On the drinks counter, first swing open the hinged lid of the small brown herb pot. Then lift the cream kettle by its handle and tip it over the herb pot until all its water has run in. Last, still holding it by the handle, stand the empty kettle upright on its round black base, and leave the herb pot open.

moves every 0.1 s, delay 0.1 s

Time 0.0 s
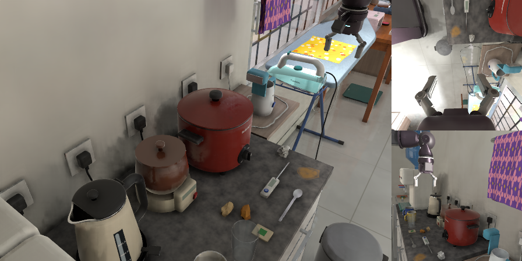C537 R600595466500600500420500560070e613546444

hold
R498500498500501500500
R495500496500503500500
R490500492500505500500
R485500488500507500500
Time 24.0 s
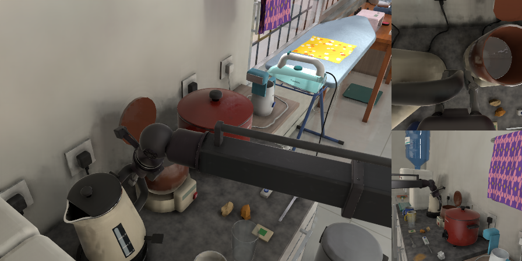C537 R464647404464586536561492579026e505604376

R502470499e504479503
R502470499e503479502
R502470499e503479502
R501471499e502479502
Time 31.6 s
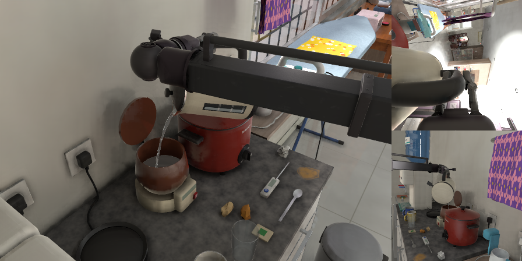C537 R510577443569508572511401501023e499573396

R499492499
R499492499501500497500
R500493500502499496500
R499493500502499496500
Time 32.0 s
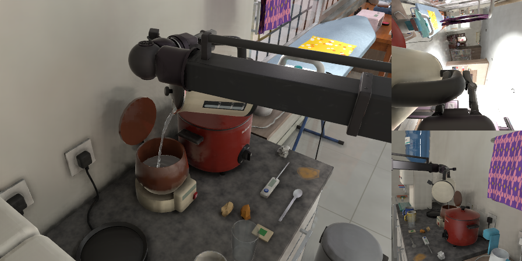C537 R509575443568505573508400500023e499573396

R499493500501500496500
R499492499
R499492499501500497500
R499492499502500496500
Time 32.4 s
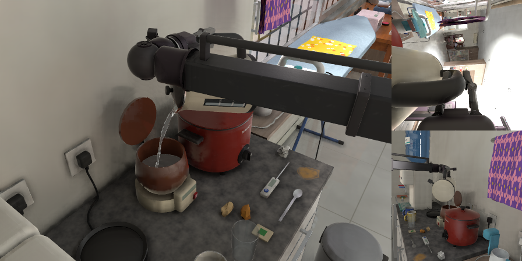C537 R508574443569503573506400499023e498572396

R498493499502500495500
R498493499
R498493498502500496500
R498492498
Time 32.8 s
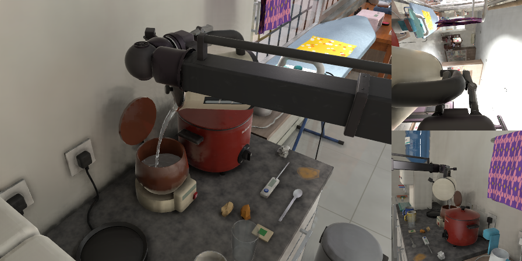C537 R507573443569499573502400497023e496573396

R497492498501499496500
R497492498501499496500
R497493498502500496500
R497493498502500496500
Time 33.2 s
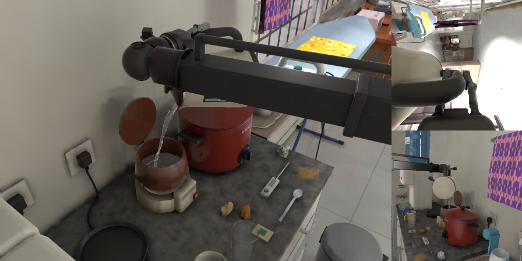C537 R505571443568497573499400497023e495572396

R497493498501500496500
R497493498501500496500
R497492498502500496500
R497492498502500496500
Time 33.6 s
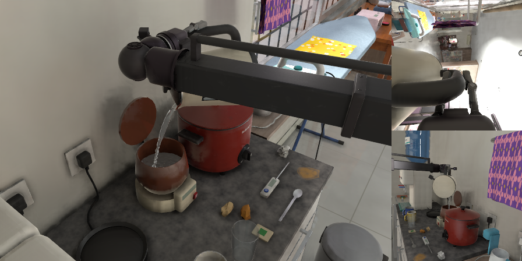C537 R503570442568494573496400496023e493572395

R498493499502500495500
R498493498
R497492498501500496500
R497492498501500496500
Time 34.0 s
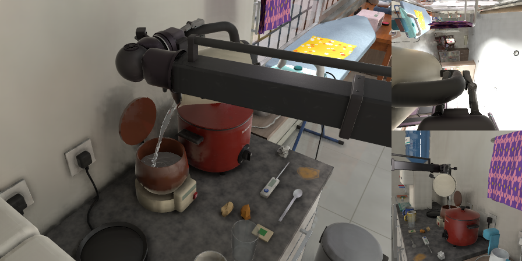C537 R502569442568491573492400495023e492573395

R497492498502500496500
R497492498502499496500
R497492499501499496500
R498492499501500496500
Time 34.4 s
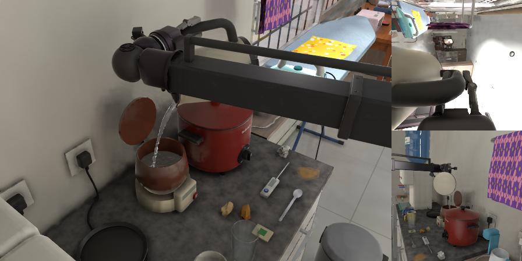C537 R500567441567488573489401494023e491573394

R497493498501500496500
R497493498501500496500
R497492498502500496500
R497492499502500496500
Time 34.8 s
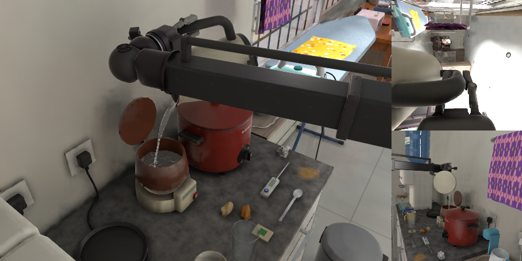C537 R498566441567486573486401493023e489573394

R497492499502500496500
R497492498501500495500
R497492498501500495500
R497492498502500496500
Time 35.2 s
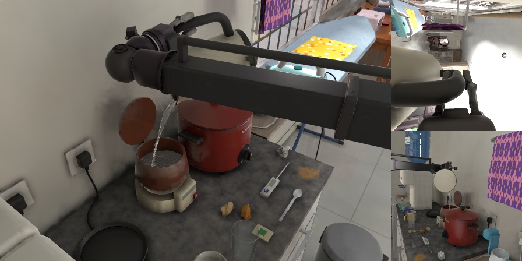C537 R496564440566482573482402492023e487573394

R496492498502500496500
R495491498502500495500
R495491498502500494500
R495491497502500495500
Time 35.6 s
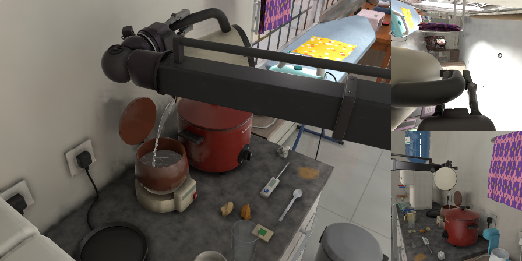C537 R494562440566479572478403491023e485573394

R495492497502500495500
R495491498502500494500
R496491498502500494500
R496492498502500495500
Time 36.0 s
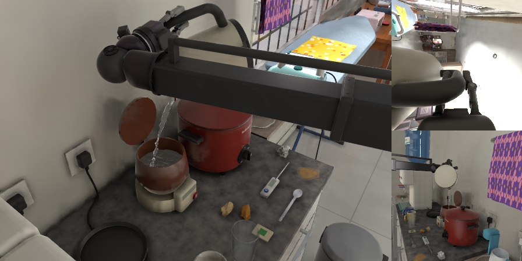C537 R492560439565474572474404490023e483573393

R495492498502499495500
hold
R500495499501500497500
hold
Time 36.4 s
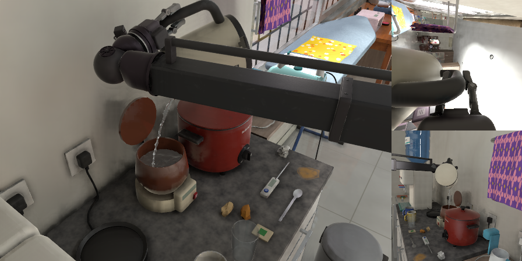C537 R490560438564472572471405489023e482573393

hold
hold
hold
hold
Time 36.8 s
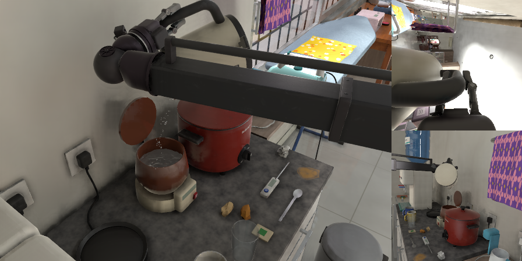C537 R490559438564472572471405489023e482573393

hold
hold
hold
hold
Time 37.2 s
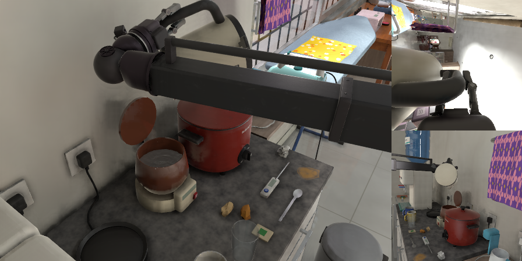C537 R490559438564472572471405489023e482573393

hold
hold
R501496499
R504498500501500499500
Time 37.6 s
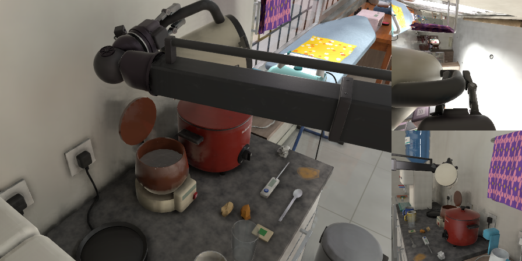C537 R490560438564473572471405489023e482573393

R507500501500500501500
R512503503499500503500
R516507504498500505500
R522511505498500508500
